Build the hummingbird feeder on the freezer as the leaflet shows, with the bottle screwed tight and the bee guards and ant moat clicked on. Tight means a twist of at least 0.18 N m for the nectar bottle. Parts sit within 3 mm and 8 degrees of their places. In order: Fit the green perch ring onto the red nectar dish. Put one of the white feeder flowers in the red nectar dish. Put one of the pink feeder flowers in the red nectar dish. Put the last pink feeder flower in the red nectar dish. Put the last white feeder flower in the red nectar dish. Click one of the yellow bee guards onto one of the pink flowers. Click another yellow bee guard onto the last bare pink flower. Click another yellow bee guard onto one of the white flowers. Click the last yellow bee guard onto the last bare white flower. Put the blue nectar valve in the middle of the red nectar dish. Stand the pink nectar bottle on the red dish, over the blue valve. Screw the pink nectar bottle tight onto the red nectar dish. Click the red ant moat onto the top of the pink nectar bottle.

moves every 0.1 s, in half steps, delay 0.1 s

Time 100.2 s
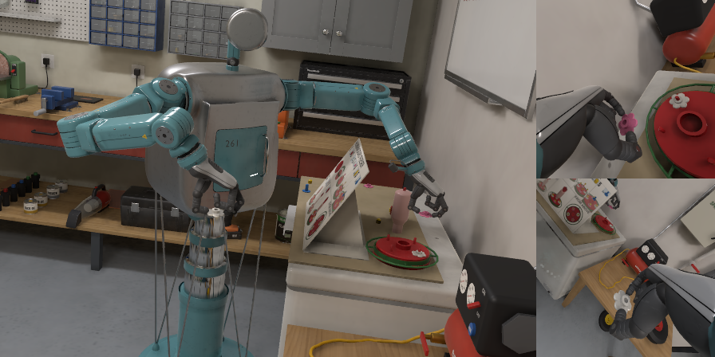C517 R484612535500600500599500511019t517522606i517569608m507543568e401581565 L633640641501600500413501549022t517479607i517429608m506455562e599567721

L482556488500512500500
L492536496
L498514500
hold
hold
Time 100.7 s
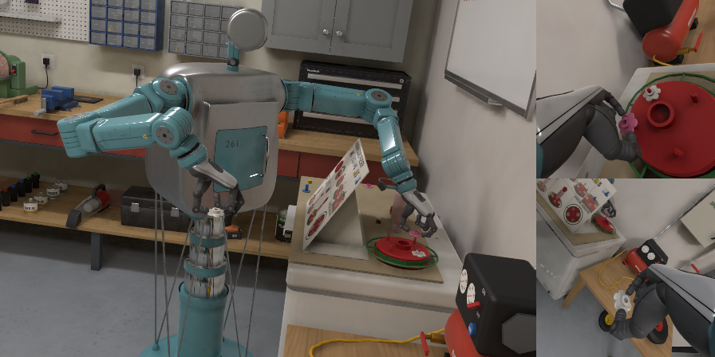C517 R484612535500600500599500511019t517522606i517569608m507543568e401581565 L628652637500600500417500556022t517479607i517429608m506455562e599571716

L502500500
L502502500
L502506498
L502510498500498500500
L502512498
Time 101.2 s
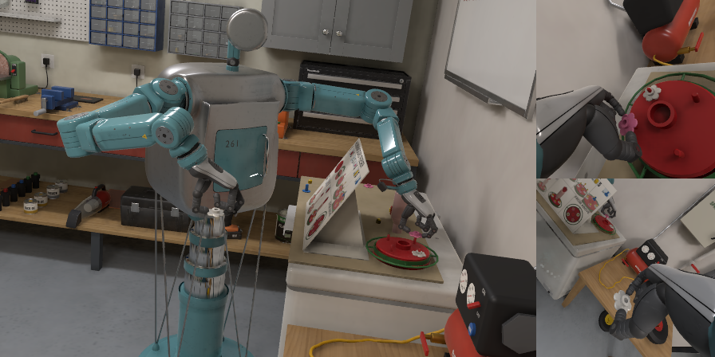C517 R484612535500600500599500511019t517522606i517569608m507543568e401581565 L628653637500600500417500556022t517479607i517429608m506455562e599571716

L500512500
L498512500
L500512500
L500512500
L500512500
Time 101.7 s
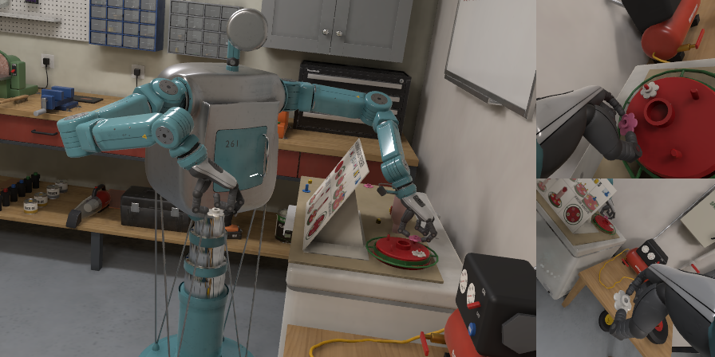C517 R484612535500600500599500511019t517522606i517569608m507543568e401581565 L628656637500600500417500556022t517479607i517429608m506455562e599573715

L500512500
L500510500
L500510500
L500510500
L500508500
